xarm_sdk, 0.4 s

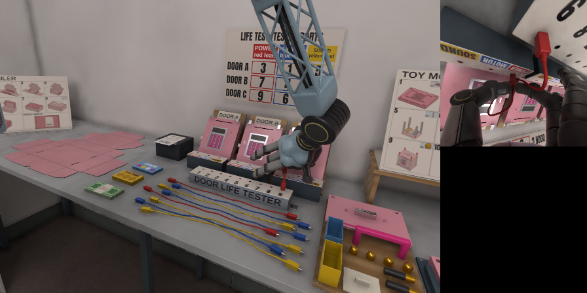R 788 459 79, 12 68 -72, -98 21 3, 4, tips 0 -17 158, 30 95 176, 0 11 160, -30 97 176. Base. Camera 375 -188 402, 27 90 -34, 96 -27 5
arm.set_servo_cartesian([788.4, 459.2, 79.4, 178.0, 43.9, -103.3])
arm.set_gripper_position(25)
arm.move_thumb(0.0, -16.5, 158.0)
arm.move_index(30.3, 95.2, 175.9)
arm.move_middle(0.0, 11.2, 160.3)
arm.move_ring(-30.3, 96.9, 175.8)
base.move(0.0, 0.0, 0.0)

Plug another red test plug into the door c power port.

arm.set_servo_cartesian([788.6, 459.4, 78.1, 177.9, 44.0, -103.3])
arm.set_gripper_position(109)
arm.move_thumb(0.0, -23.4, 158.3)
arm.move_index(30.3, 120.0, 160.5)
arm.move_middle(0.0, 21.1, 160.4)
arm.move_ring(-30.3, 122.8, 158.9)
base.move(-0.1, 0.0, 0.0)
